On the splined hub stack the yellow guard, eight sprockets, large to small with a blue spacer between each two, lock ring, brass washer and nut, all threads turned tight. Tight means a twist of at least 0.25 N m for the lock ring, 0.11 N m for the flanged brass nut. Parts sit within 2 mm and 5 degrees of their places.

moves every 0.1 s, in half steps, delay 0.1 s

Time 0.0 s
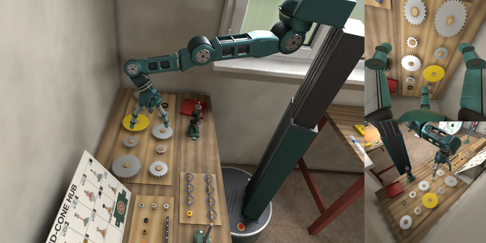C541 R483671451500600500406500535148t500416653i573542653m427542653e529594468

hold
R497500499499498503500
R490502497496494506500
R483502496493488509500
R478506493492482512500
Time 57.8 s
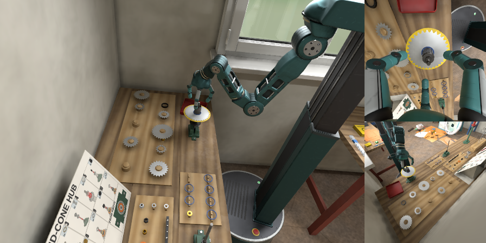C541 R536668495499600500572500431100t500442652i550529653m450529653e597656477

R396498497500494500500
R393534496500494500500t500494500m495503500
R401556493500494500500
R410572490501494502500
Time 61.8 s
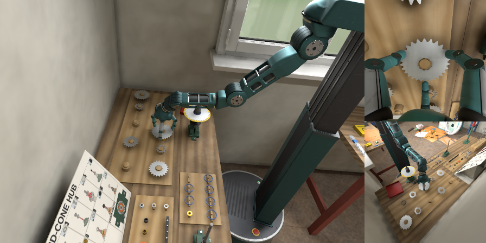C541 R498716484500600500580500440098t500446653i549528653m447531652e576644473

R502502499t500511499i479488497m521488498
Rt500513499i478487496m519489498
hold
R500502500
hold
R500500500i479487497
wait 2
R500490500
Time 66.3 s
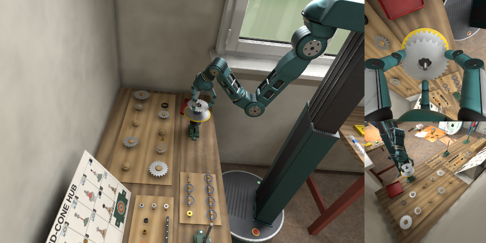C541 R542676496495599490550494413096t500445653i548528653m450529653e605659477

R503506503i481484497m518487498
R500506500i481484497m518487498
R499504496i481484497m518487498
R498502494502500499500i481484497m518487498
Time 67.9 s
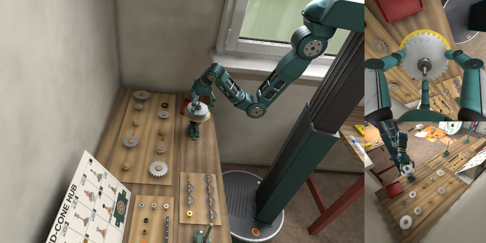C541 R542680495500600499549499413096t500445653i548527653m450529653e605659475

R500512500i482483496m517487498
R500512500i482483497m517487498
R502512499i482483497m517487498
R502510499i482483497m517487498
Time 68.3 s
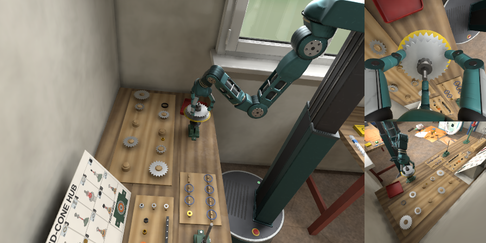C541 R542683495500600499549499413096t500445653i548527653m450529653e607659475

R500510500i482483497m517487498
R500510500i482483497m516487498
R500512500i482483497m516487498
R500512500i482483496m516487498
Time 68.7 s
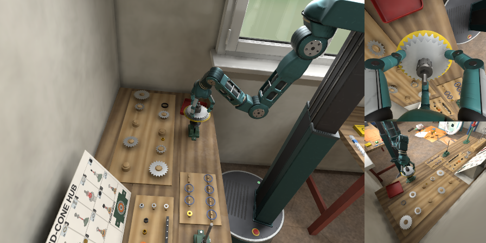C541 R542686495500600499549499413096t500445653i548527653m450529653e608660475

R500508500t500514499i482483496m516487498
Ri482483497m516487498
Ri482483497m516487498
Ri482483497m516487498
Rt500513499i482486497m515487498
Rt500506500i492492500m507494500
Rt500499500i501500500m499500500
hold
Rt500498500i502501500m498501500
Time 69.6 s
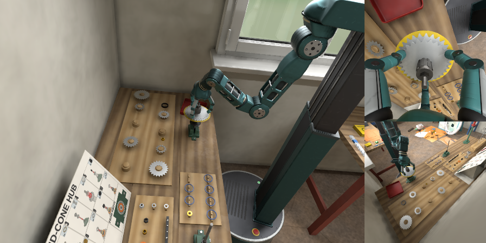C541 R542687495500600499549499413098t500444653i548528653m449530653e609660475

Rt500497500i503502500m497502500
Rt500495500i504502500m496502500
Rt500490500i510506500m492505500
Rt500483499i513507499m488507499
Rt500477498i515509499m485509499
Rt500479498i515509499m486508499
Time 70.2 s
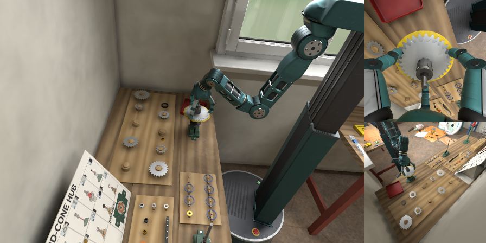C541 R542687495500600499549499413123t500430652i559534653m439535653e609660475

Rt500489500i511506500
Rt500497501i506504500
hold
hold
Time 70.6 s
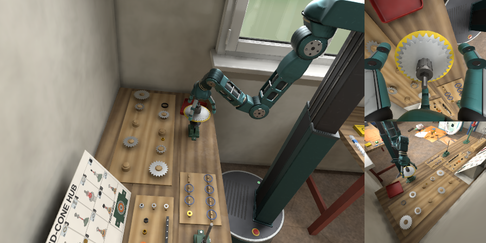C541 R542687495500600499549499413148t500415652i573542652m427542652e609660475

R500498500t500502500i499500500m501499500
R500486500503500501500t500510500i494497500m506496500
R500468500t500513500i490494500m511494500
R500444500501498502500t500511500i490494500m511494500
R500426500500494500500t500507500i490494500m511494500
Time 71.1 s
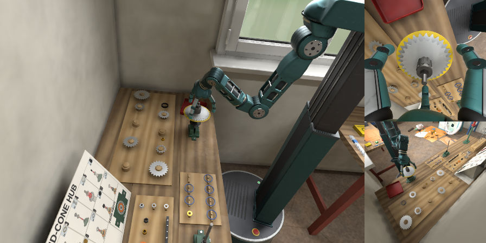C541 R542683495500600500549500413133t500426652i565538653m436537652e606659475

R500424500500482500500t500505500i490494500m511494500
R499432498499470498500t500505500i490494500m511494500
R503452490499462498500t500505500i490494500m511494500
R504472477500458500500t500507500i490494500m511494500
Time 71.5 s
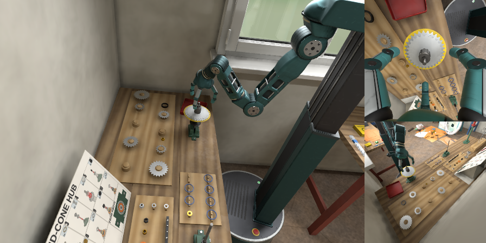C541 R542669495499600500559500419112t500433653i555532653m447531652e600657476

R507488457500458500500t500508500i490494500m511494500
R509496439500460500500t500509500i490494500m511494497
R511502423500462500500t500509500i490494496m510494493
R512508414500468500500t500509500i490494491m510494488
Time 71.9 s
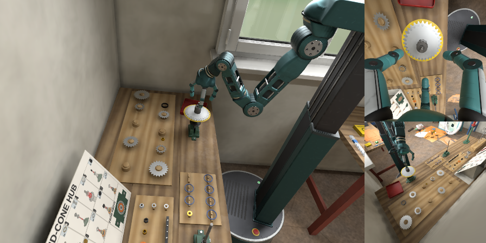C541 R544665485500600500582501442083t500443653i541524653m461522651e602658473

R513522411500492500500t500509500i490494487m510494487
R512538414497516499500t500511496i491495488m504498494
R513552411497514499500t500512491i496498493m503498495
R513562407498496501500t500512488i498499496
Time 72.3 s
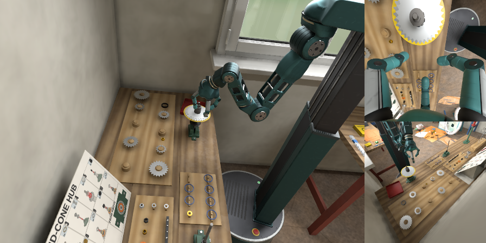C541 R546671467500600500583500445057t500456651i528516639m472516639e608660467

R515566404500478500500t500511490i501500500m500500499
R515566404500466500500t500506499i495497498m504498498
R515566404498462501500t500497503i499500500m499500500
R513566405498462501500t500499499
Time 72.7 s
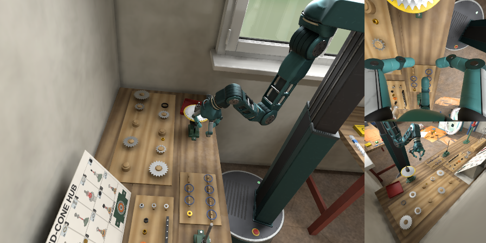C541 R549684447500600501591501459045t500468642i526515637m474515636e617661465

R514566402498464501500t500502496i499500499m501500500
R512564403498464501500t500506496i494497497m506497498
R511558412497468499500t500502496i501500500m500500501
R510550425497474499500m498501501
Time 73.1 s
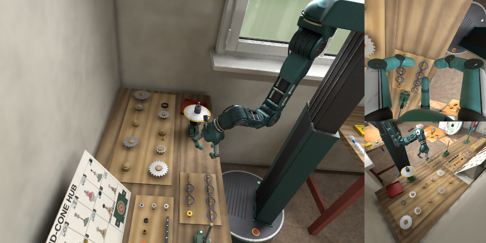C541 R552698428500600501599500484041t500470639i524514635m476514635e619661463

R507538441498480501500
R505528457498486501500m498501500
R503516475498492501500
R501508487498496501500
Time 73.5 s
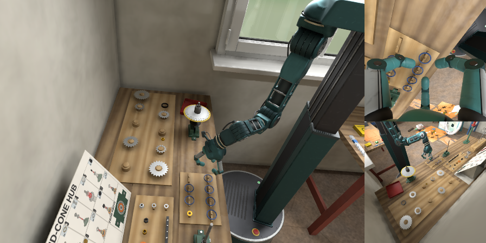C541 R554705416500600501600500497046t500469636i527515636m473516637e618661460

R500502496498498501500
hold
hold
hold
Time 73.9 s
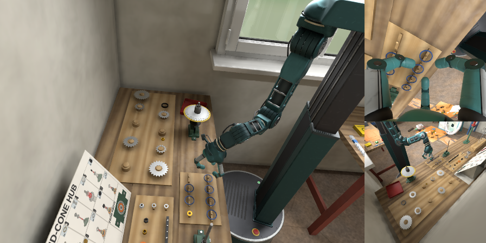C541 R554706415500600500600500498046t500469636i527515636m473516636e618661460

hold
R502516499
R504534499
R506556498500498500500
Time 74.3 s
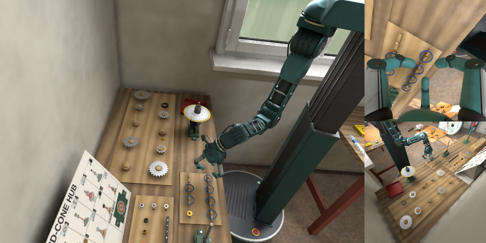C541 R554709415500600500600500498046t500469636i527515636m473516636e619661461

R505568496
R503562497
R501546497
R500528500
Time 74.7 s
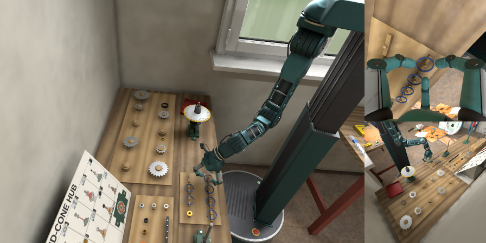C541 R555721415500600500600500499046t500469636i527515636m473516636e619661461

R500514500
hold
hold
R500500500
hold
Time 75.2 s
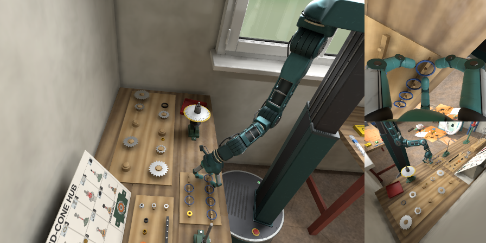C541 R555723415500600500600500499046t500469636i527515636m473516636e619661461

hold
Rt500504500i495497500m505497500
Rt500510500i490494500m510494500
Rt500511500i490494500m510494500
Rt500502500i497498499m503498499
Rt500501498i495497496m505497496
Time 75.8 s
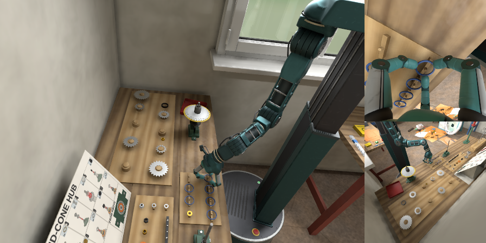C541 R555723415499600500600501499036t500474638i523513638m477513638e619661461

Rt500501497i495497495
hold
hold
Rt500502499i494497497m506497497
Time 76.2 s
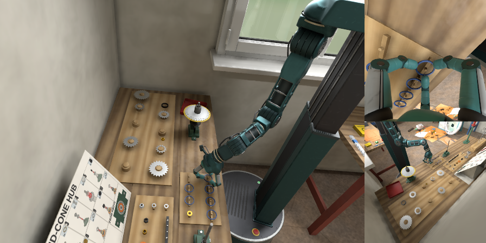C541 R555723415500600500600500499036t500474636i523513636m477513637e619661461

Ri493496496m506497496
Rt500503499m507496496
R500496500t500504498i492496495m508496495
R500486500i491495495m509495495
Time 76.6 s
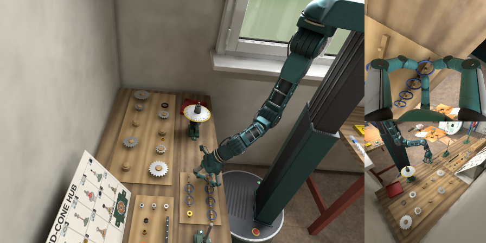C541 R555723415500600500600500499036t500474636i523513636m477513636e619661461

R499470503t500505498
R500452504t500505497i490494494m510495494
R496436519500504500500t500506497i489494494m511494494
R492424540500510500500
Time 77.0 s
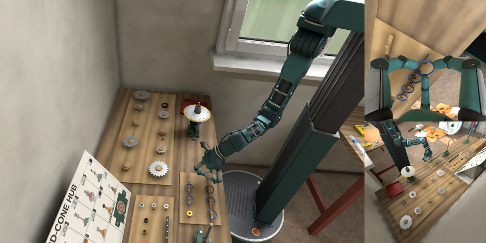C541 R555714416499600500600501498036t500474636i523513636m477513636e620661462

R490424564499516498500
R488434580501520497500
R485442589502522499500
R485446589502522499500
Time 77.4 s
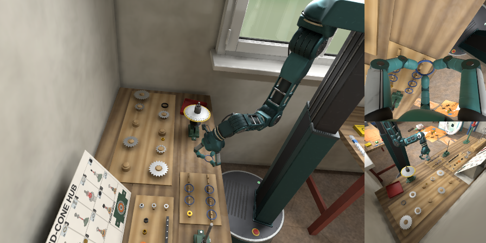C541 R552700431500600499599500485036t500474636i523513636m477513636e621662466

R486446591502524499500
R484446592502526499500
R484444592502526499500
R485444589502526499500
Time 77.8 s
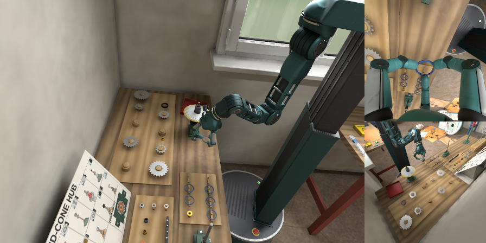C541 R549688450500600499595500468036t500474636i523513636m477513636e619662468

R485446589502526499500
R483446590502528499500
R483446590502526499500
R482446593502526499500
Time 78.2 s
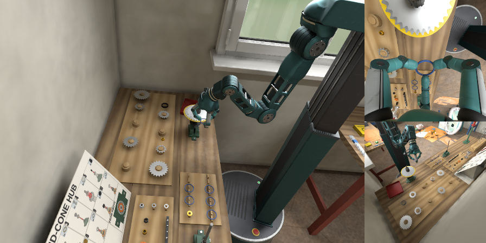C541 R546677469500600499587500450036t500474636i523513636m477513636e612661469

R483456595502526499500
R482468599502528499500
R486492591502526499500
R488520575503520501500
